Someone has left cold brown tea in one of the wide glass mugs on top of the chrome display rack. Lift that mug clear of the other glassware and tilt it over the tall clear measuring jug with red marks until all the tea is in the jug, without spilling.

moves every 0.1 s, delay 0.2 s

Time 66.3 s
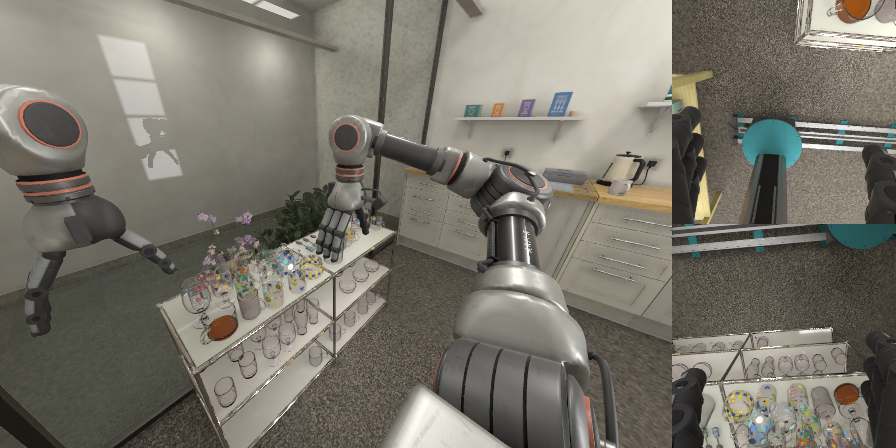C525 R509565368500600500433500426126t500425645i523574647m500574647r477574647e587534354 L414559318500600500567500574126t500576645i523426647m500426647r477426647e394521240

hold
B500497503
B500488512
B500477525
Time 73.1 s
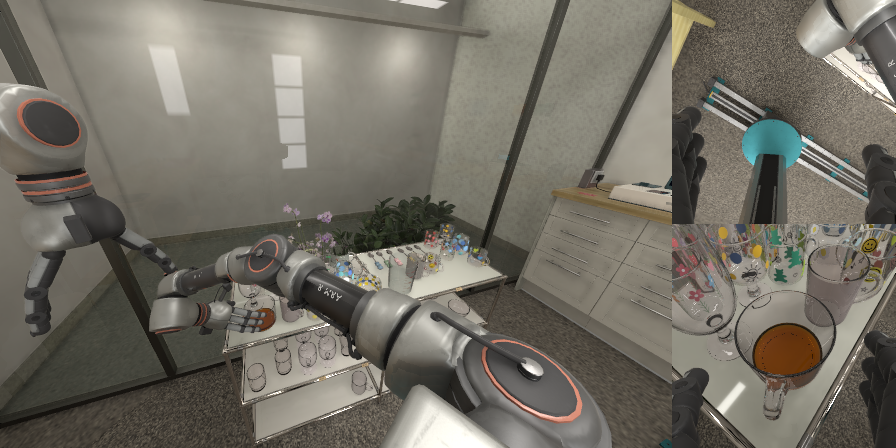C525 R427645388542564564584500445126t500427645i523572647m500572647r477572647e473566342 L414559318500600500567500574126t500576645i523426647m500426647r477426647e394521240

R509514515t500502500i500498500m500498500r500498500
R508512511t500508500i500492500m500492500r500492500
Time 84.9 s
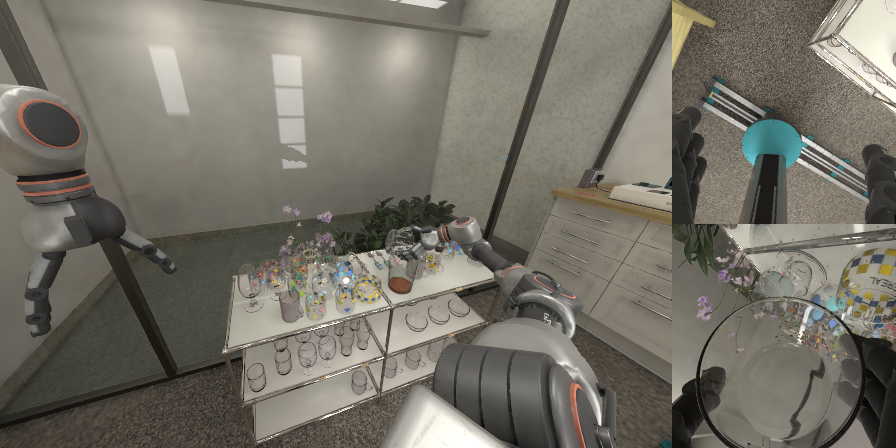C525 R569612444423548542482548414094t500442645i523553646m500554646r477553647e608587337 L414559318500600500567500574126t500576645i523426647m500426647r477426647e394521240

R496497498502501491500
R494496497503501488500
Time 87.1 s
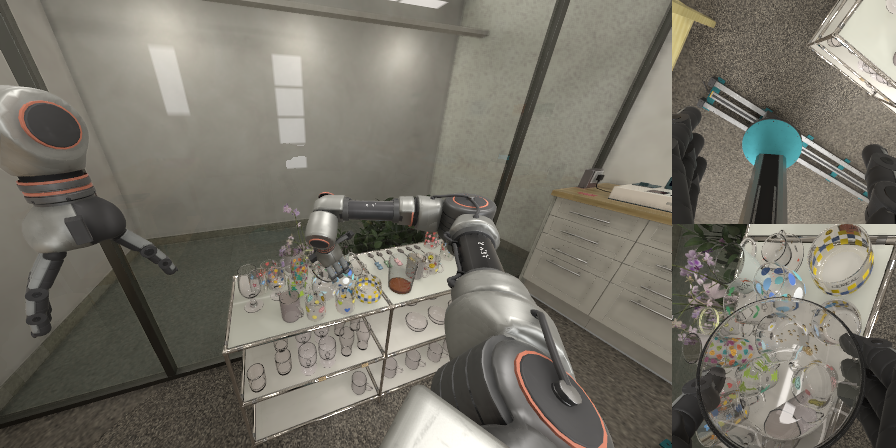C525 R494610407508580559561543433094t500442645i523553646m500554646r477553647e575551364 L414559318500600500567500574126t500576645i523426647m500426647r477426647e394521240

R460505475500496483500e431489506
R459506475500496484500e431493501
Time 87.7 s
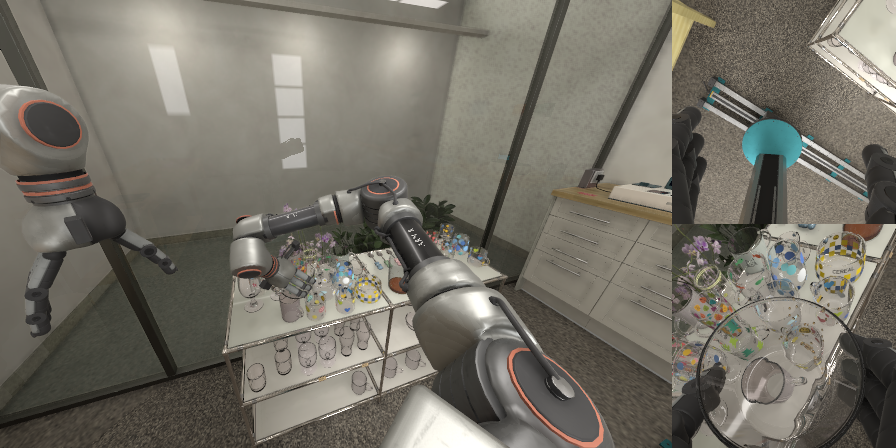C525 R468613391532571563579516441094t500442645i523553646m500554646r477553647e529543368 L414559318500600500567500574126t500576645i523426647m500426647r477426647e394521240

R455524488500497491500
R458530494500498494500
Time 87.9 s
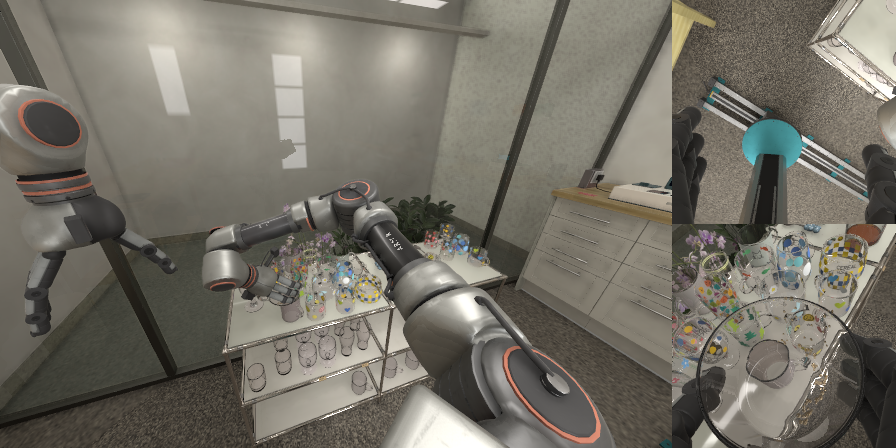C525 R457616387538567563582508443094t500442645i523553646m500554646r477553647e514544365 L414559318500600500567500574126t500576645i523426647m500426647r477426647e394521240

R465537502500498497500
R473542508
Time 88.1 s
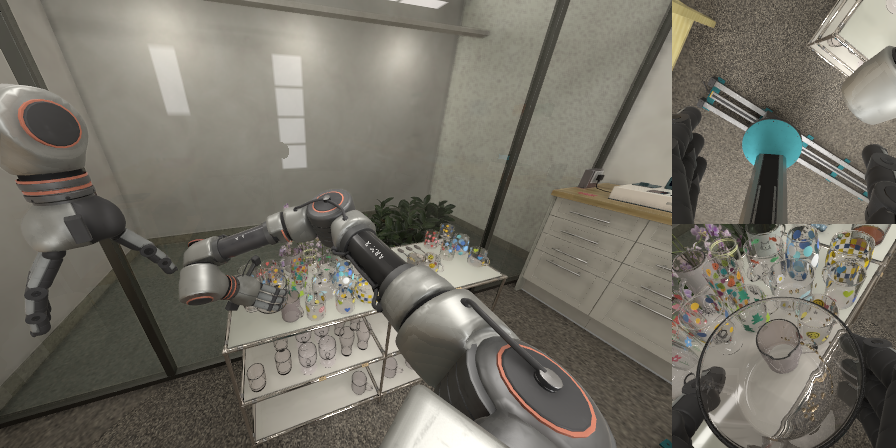C525 R448622385541565564583502444094t500442645i523553646m500554646r477553647e501548361 L414559318500600500567500574126t500576645i523426647m500426647r477426647e394521240

R482543512
R488540515
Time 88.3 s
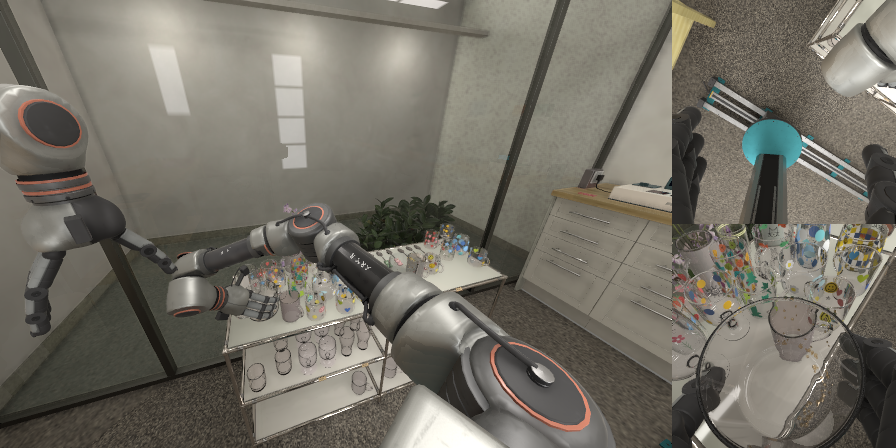C525 R441631385542564564583500445094t500442645i523553646m500554646r477553647e492555357 L414559318500600500567500574126t500576645i523426647m500426647r477426647e394521240

R492533516
R495526515i500479500m500477500r500480499
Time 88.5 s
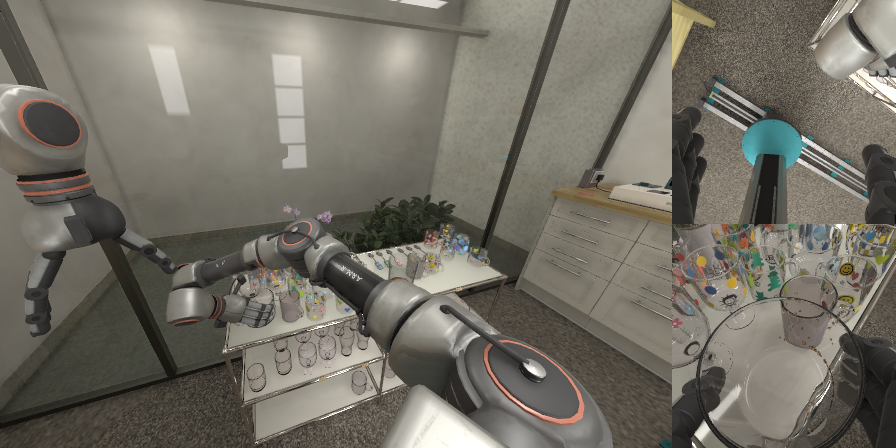C525 R437640388542564564583500445094t500442645i523553646m500554646r477553647e486562353 L414559318500600500567500574126t500576645i523426647m500426647r477426647e394521240

R496520514
R497515513
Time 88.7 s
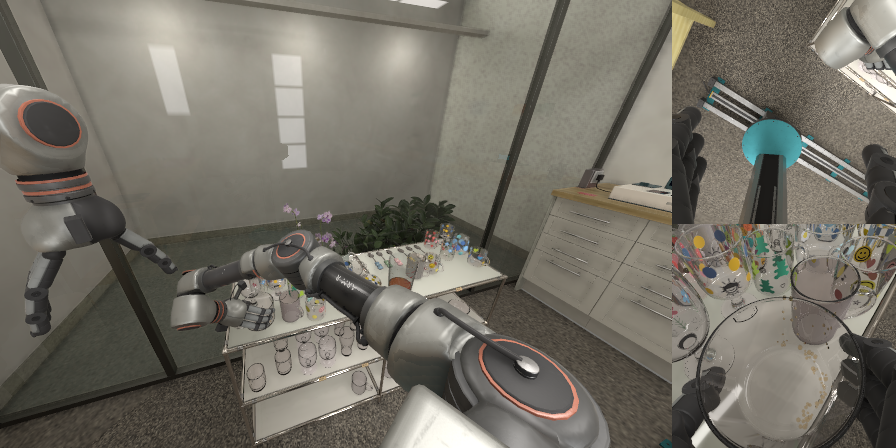C525 R435647391542564564584500445094t500442645i523553646m500554646r477553647e483568351 L414559318500600500567500574126t500576645i523426647m500426647r477426647e394521240

R497511510
R498508508
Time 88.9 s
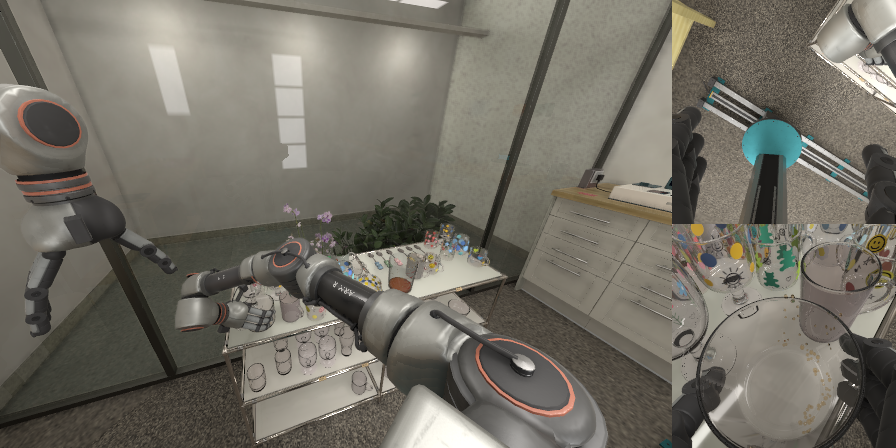C525 R434651394542564564584500445094t500442645i523553646m500554646r477553646e482572349 L414559318500600500567500574126t500576645i523426647m500426647r477426647e394521240

R499504505500500500500
R500502503
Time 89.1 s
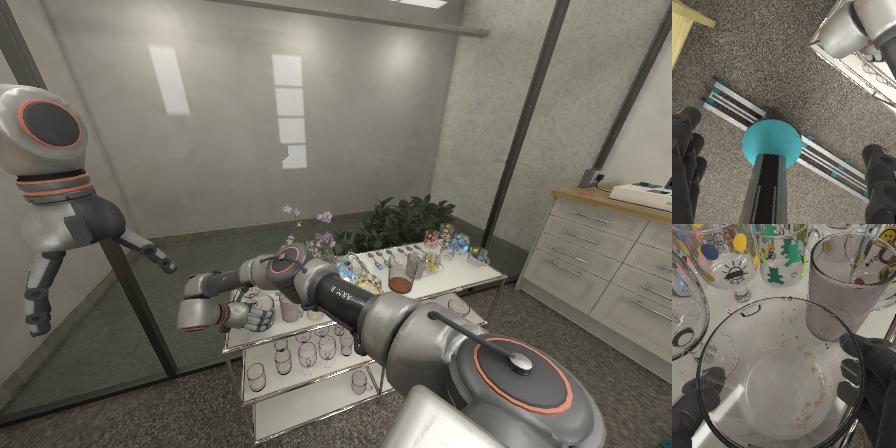C525 R433654396542564564584500445094t500442645i523553646m500554646r477553646e481575347 L414559318500600500567500574126t500576645i523426647m500426647r477426647e394521240

R499501501
hold
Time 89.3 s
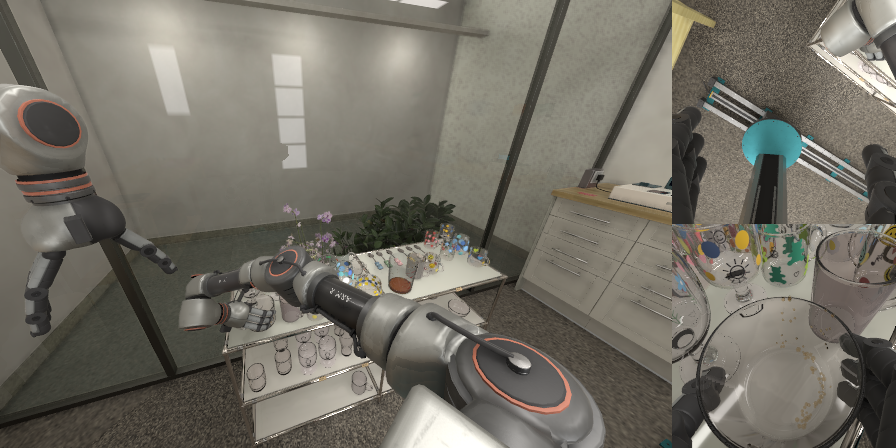C525 R433655397542564564584500445094t500442645i523553646m500554646r477553646e480576347 L414559318500600500567500574126t500576645i523426647m500426647r477426647e394521240

hold
hold
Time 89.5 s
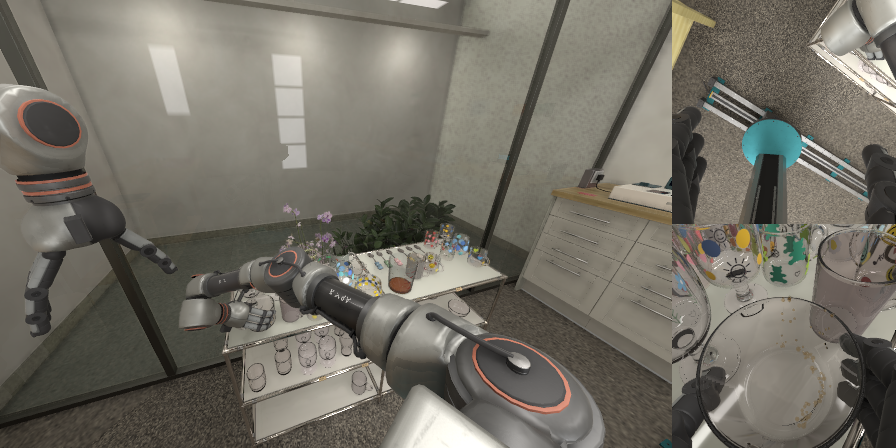C525 R433655397542564564584500445094t500442645i523553646m500554646r477553646e480576346 L414559318500600500567500574126t500576645i523426647m500426647r477426647e394521240

Rt500518501i500489501m500488501r500490501
Rt500501500i500500501m500500501r500500501
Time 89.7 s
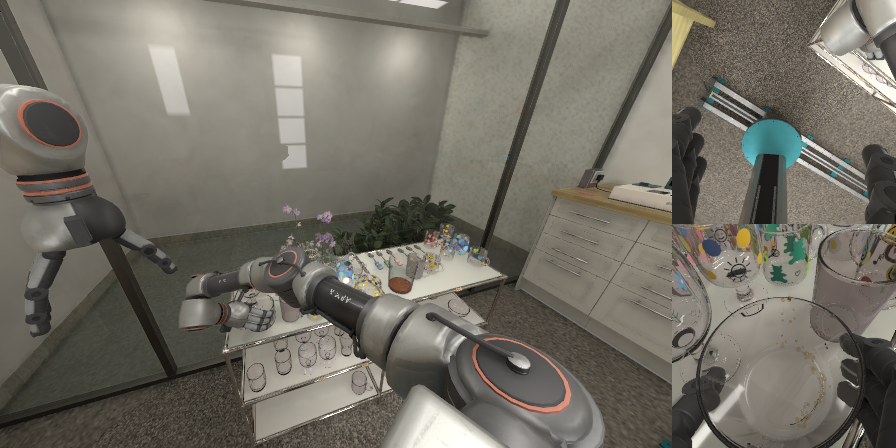C525 R433655397542564564584500445094t500442645i523553646m500554646r477553646e480576346 L414559318500600500567500574126t500576645i523426647m500426647r477426647e394521240

R500500500t500499500i500501500m500501500r500501500
Rt500498500i500501500m500501500r500501500
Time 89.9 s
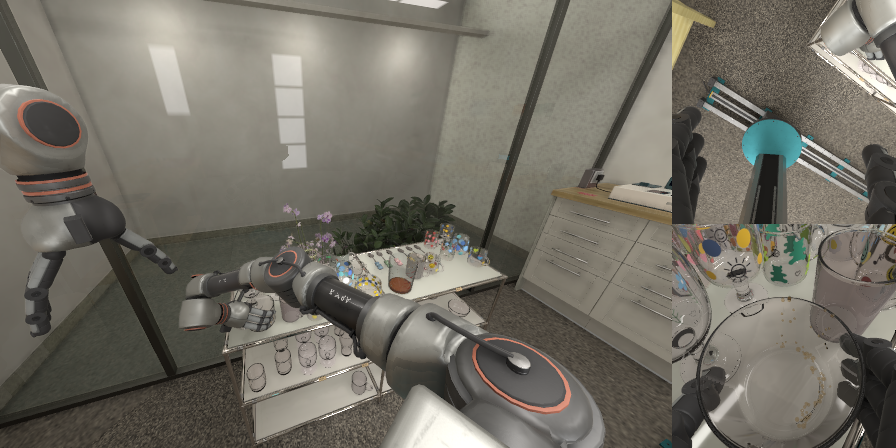C525 R433655397542564564584500445096t500441645i523554647m500555647r477554647e480576346 L414559318500600500567500574126t500576645i523426647m500426647r477426647e394521240

Ri500501500m500501500r500501500
Rt500498500i500502500m500502500r500502500
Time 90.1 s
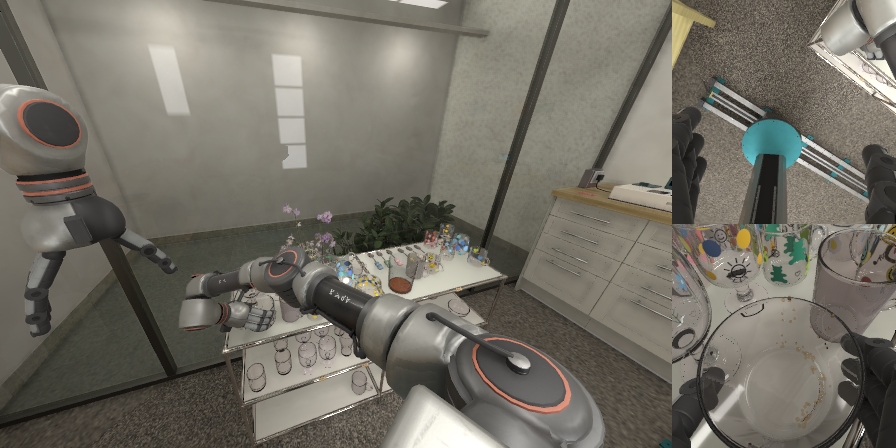C525 R433655397542564564584500445099t500440645i523555647m500556647r477555647e480576346 L414559318500600500567500574126t500576645i523426647m500426647r477426647e394521240

Rt500493500i500509500m500508500r500509500
Rt500488500i500514500m500512500r500513500
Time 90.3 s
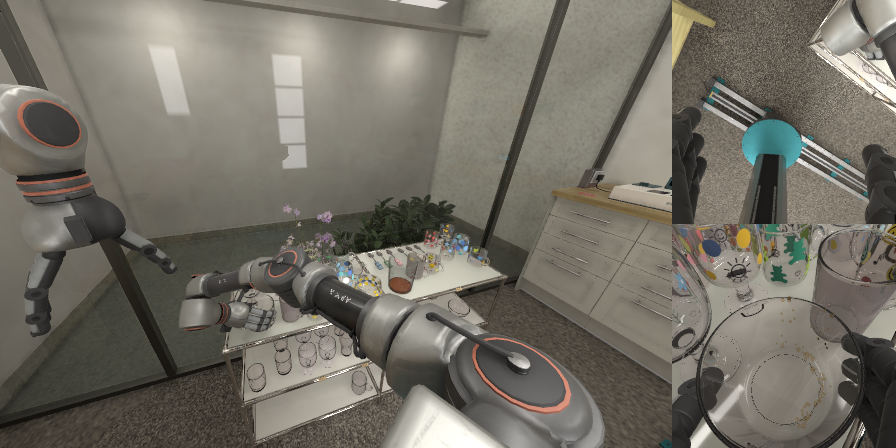C525 R433655397542564564584500445100t500439645i523556647m500557647r477555647e480576346 L414559318500600500567500574126t500576645i523426647m500426647r477426647e394521240

Rr500512500
Rt500494501i500509500m500509500r500510500
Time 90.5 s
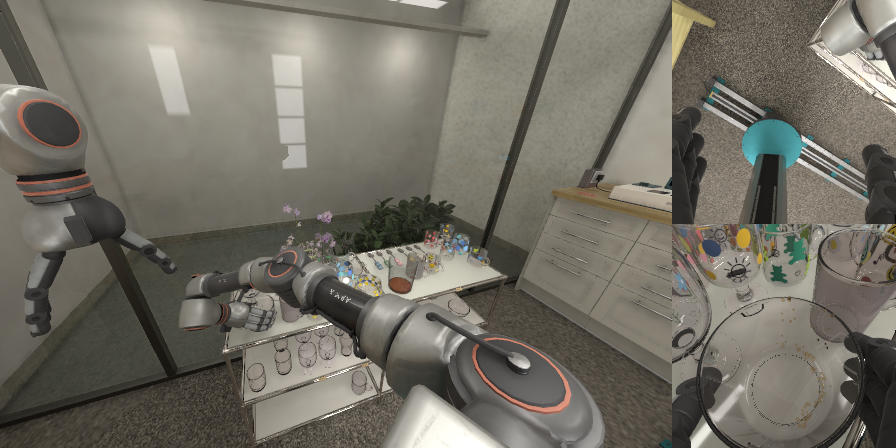C525 R433655397542564564584500445108t500435645i523560647m500561647r477560647e480576346 L414559318500600500567500574126t500576645i523426647m500426647r477426647e394521240

Rt500496500
Rt500498500
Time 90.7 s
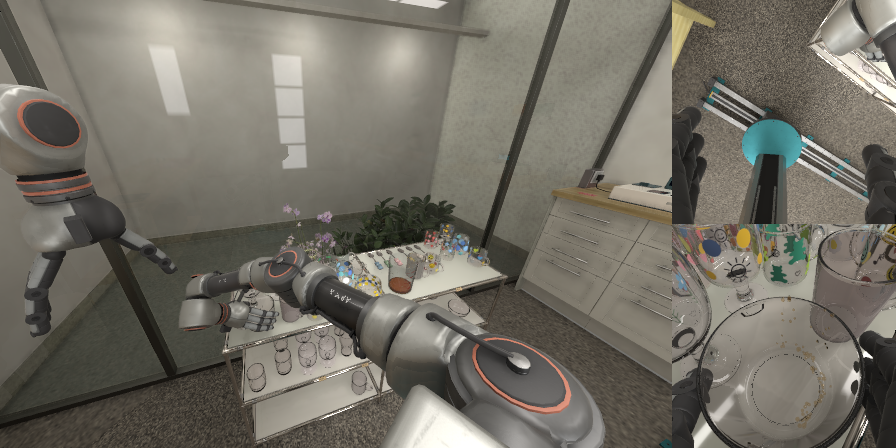C525 R433655397542564564584500445123t500428645i523569647m500569647r477569647e480576346 L414559318500600500567500574126t500576645i523426647m500426647r477426647e394521240

hold
hold
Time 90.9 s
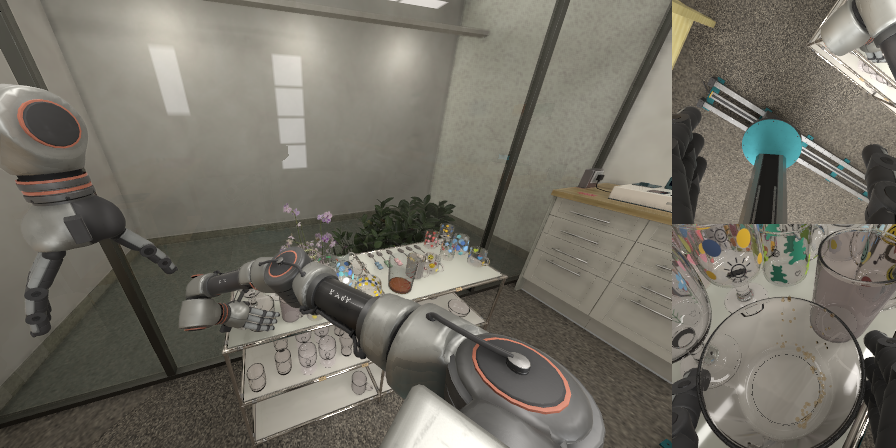C525 R433655397542564564584500445126t500426645i523572647m500572647r477573647e480576346 L414559318500600500567500574126t500576645i523426647m500426647r477426647e394521240

R500499499
R499498498
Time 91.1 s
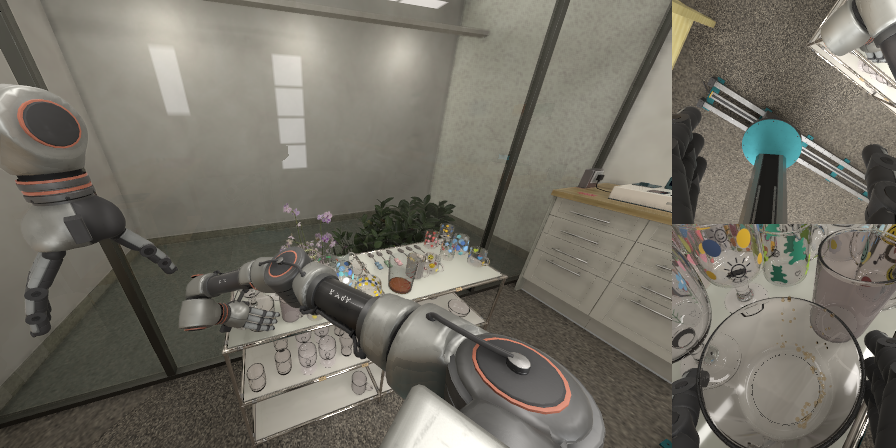C525 R433655397542564564584500445126t500426645i523572647m500573647r477573647e480576346 L414559318500600500567500574126t500576645i523426647m500426647r477426647e394521240

R497495495
R494490490
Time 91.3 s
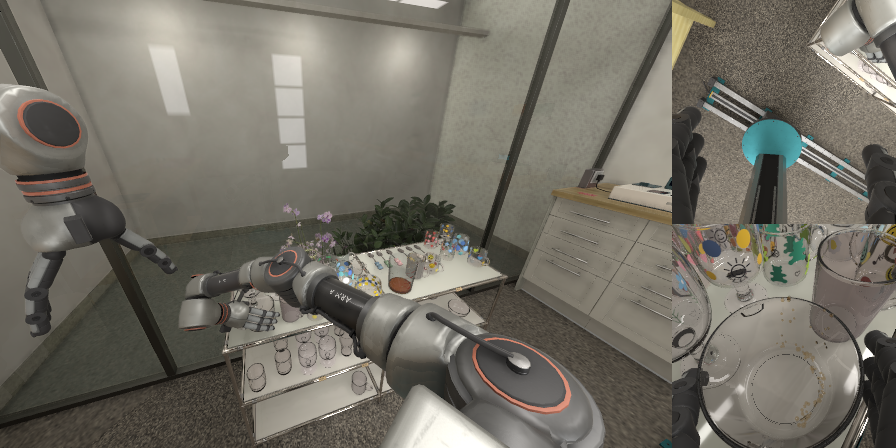C525 R433655397542564564584500445126t500425645i523572647m500573647r477573647e480576346 L414559318500600500567500574126t500576645i523426647m500426647r477426647e394521240

R489484483
R485477477
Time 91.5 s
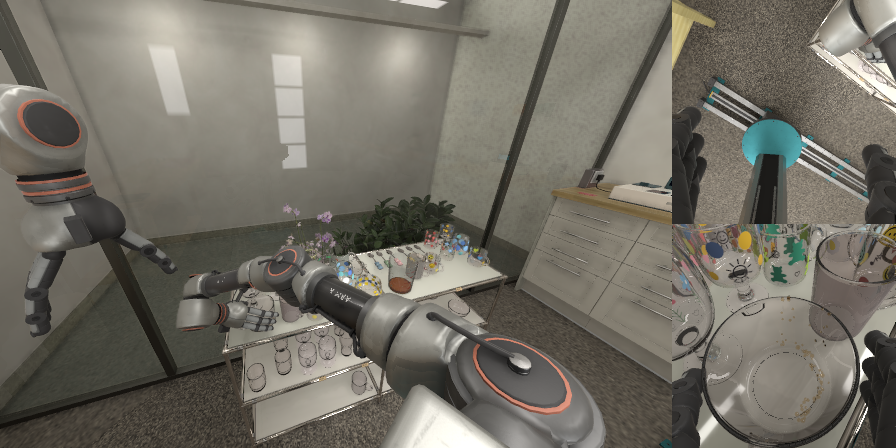C525 R432653396542564564584500445126t500425645i523572647m500573647r477573647e479575346 L414559318500600500567500574126t500576645i523426647m500426647r477426647e394521240

R482472472
R481470470
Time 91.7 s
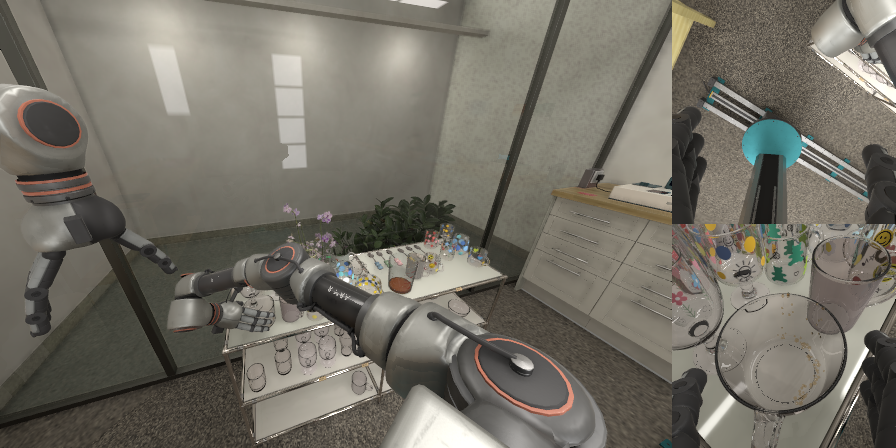C525 R429649391542564564584500445126t500425645i523572647m500573647r477573647e478573346 L414559318500600500567500574126t500576645i523426647m500426647r477426647e394521240

R481471470
R483473474
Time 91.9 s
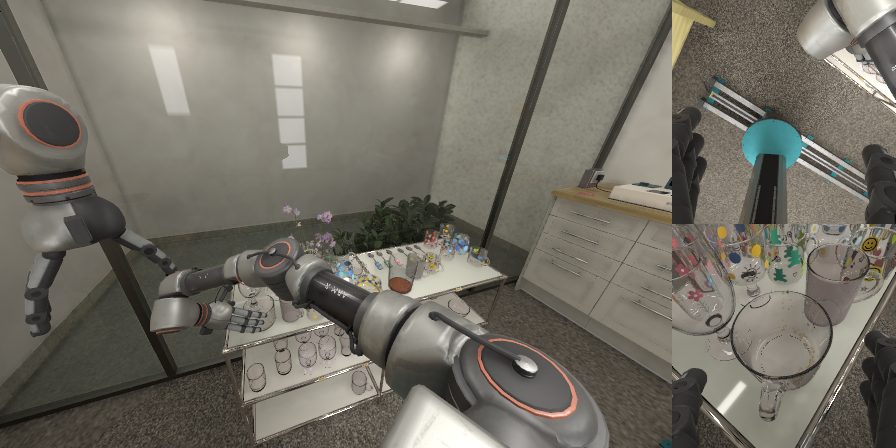C525 R425643385541564564584500446126t500425645i523572647m500573647r477573647e476570344 L414559318500600500567500574126t500576645i523426647m500426647r477426647e394521240

R487479480
R491486486
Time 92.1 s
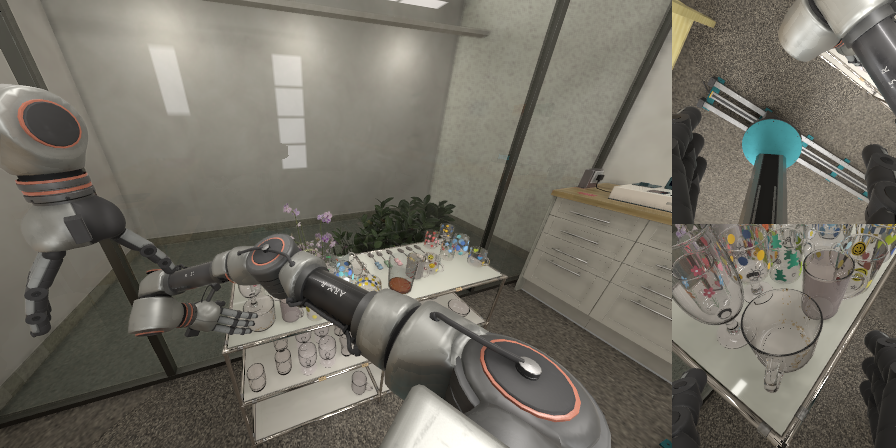C525 R421636378541564564584500446126t500425645i523572647m500573647r477573647e474566342 L414559318500600500567500574126t500576645i523426647m500426647r477426647e394521240

R495493493
R498498498
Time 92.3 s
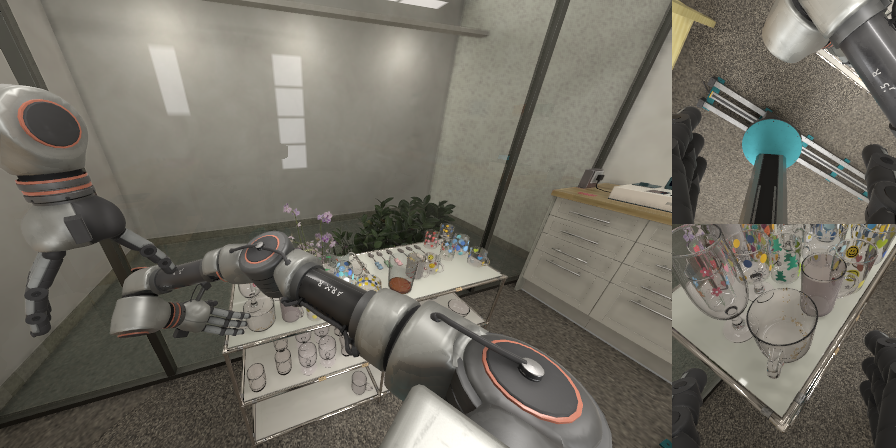C525 R418632375542564564584500445126t500425645i523572647m500573647r477573647e471563340 L414559318500600500567500574126t500576645i523426647m500426647r477426647e394521240

hold
hold
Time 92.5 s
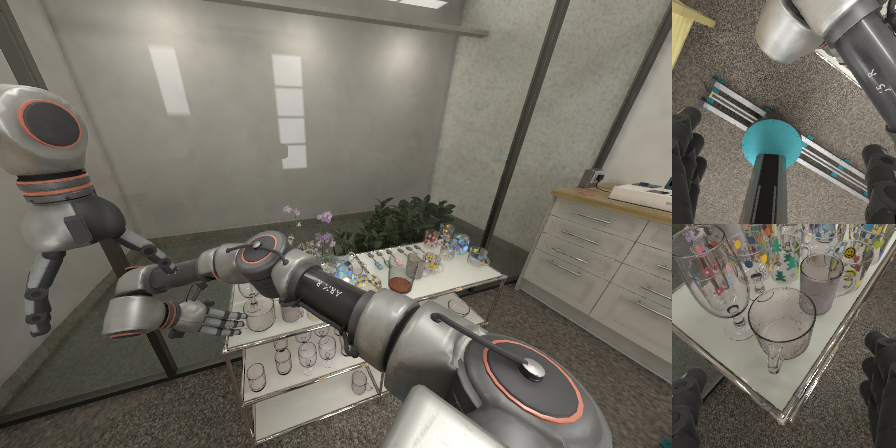C525 R418631373542564564584500445126t500425645i523572647m500573647r477573647e470563339 L414559318500600500567500574126t500576645i523426647m500426647r477426647e394521240

hold
hold
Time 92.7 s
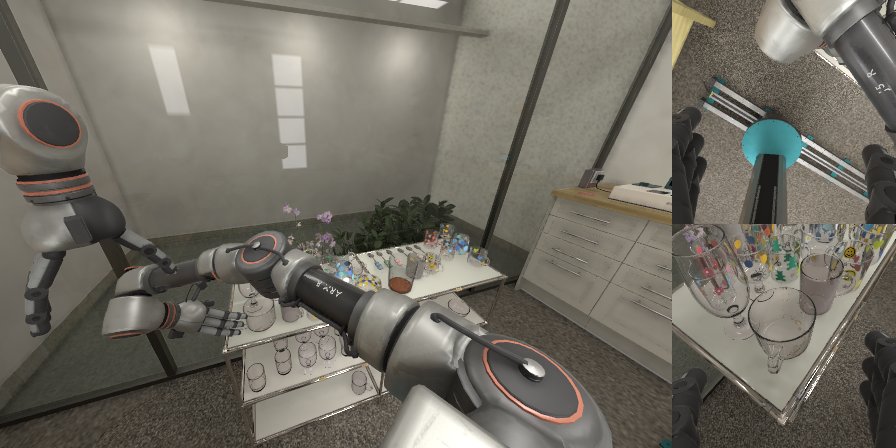C525 R418631373542564564584500445126t500425645i523572647m500573647r477573647e470563339 L414559318500600500567500574126t500576645i523426647m500426647r477426647e394521240

hold
hold
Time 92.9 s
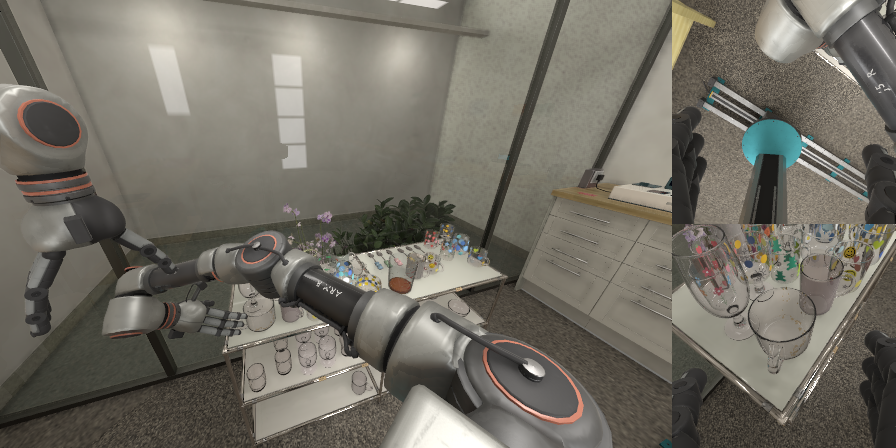C525 R418631373542564564584500445126t500425645i523572647m500573647r477573647e470563339 L414559318500600500567500574126t500576645i523426647m500426647r477426647e394521240

hold
hold
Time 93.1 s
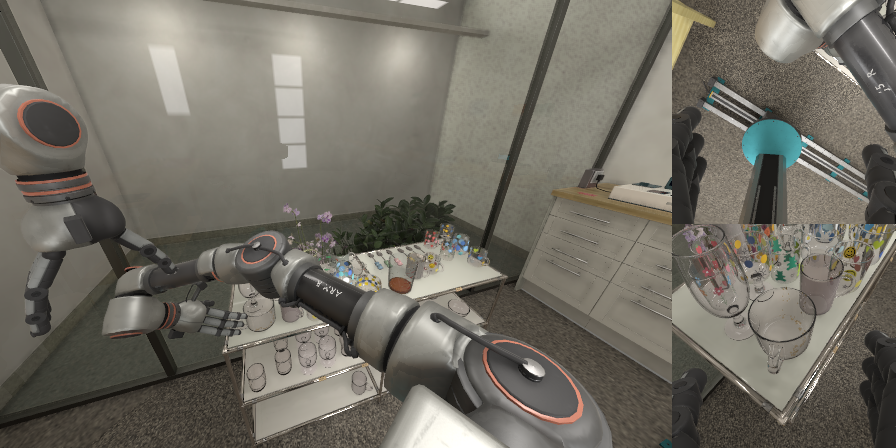C525 R418631373542564564584500445126t500425645i523572647m500573647r477573647e470563339 L414559318500600500567500574126t500576645i523426647m500426647r477426647e394521240

hold
hold
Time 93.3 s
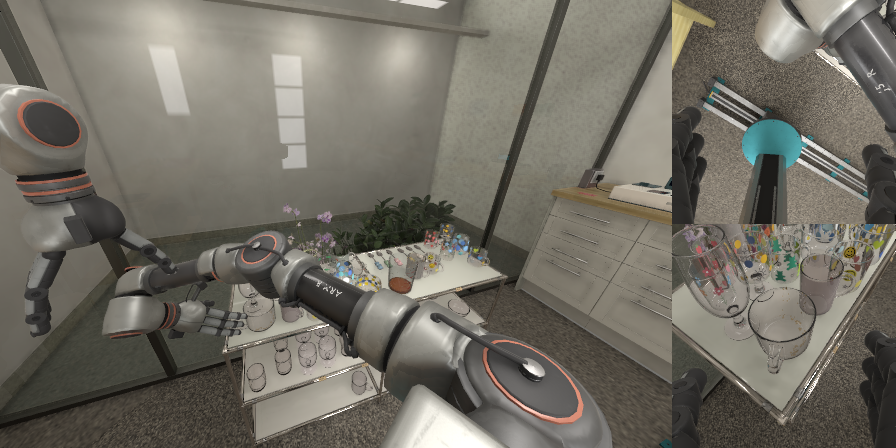C525 R418631373542564564584500445126t500425645i523572647m500573647r477573647e470563339 L414559318500600500567500574126t500576645i523426647m500426647r477426647e394521240

hold
hold
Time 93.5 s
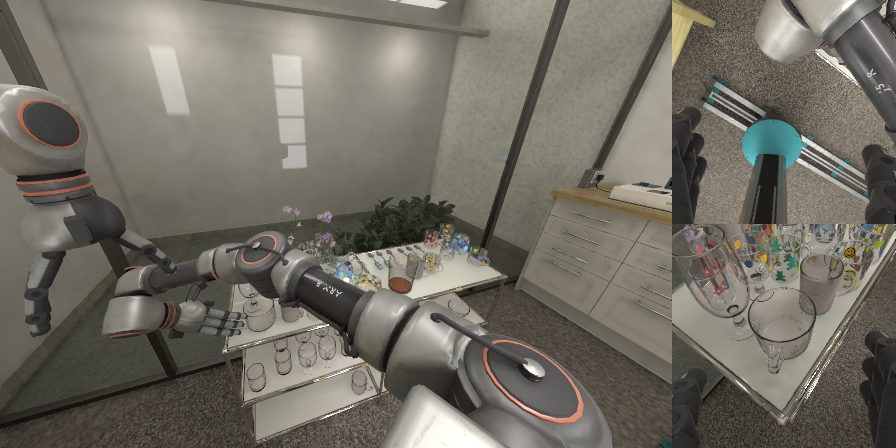C525 R418631373542564564584500445126t500425645i523572647m500573647r477573647e470563339 L414559318500600500567500574126t500576645i523426647m500426647r477426647e394521240

hold
hold
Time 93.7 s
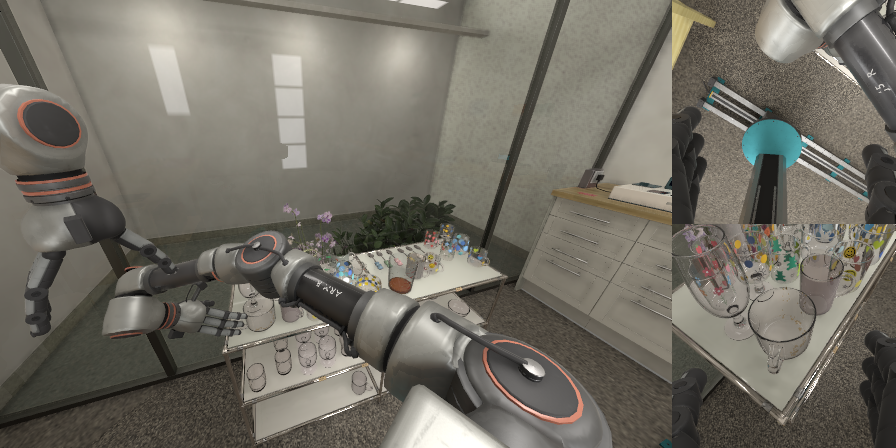C525 R418631373542564564584500445126t500425645i523572647m500573647r477573647e470563339 L414559318500600500567500574126t500576645i523426647m500426647r477426647e394521240

hold
hold
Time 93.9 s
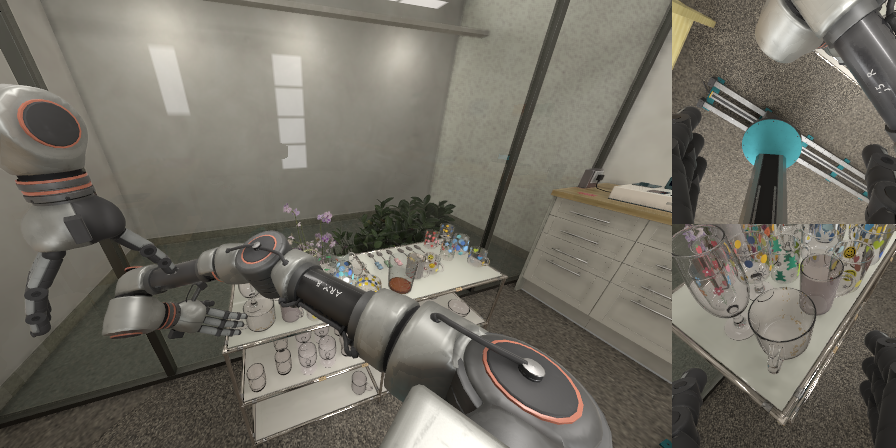C525 R418631373542564564584500445126t500425645i523572647m500573647r477573647e470563339 L414559318500600500567500574126t500576645i523426647m500426647r477426647e394521240

done
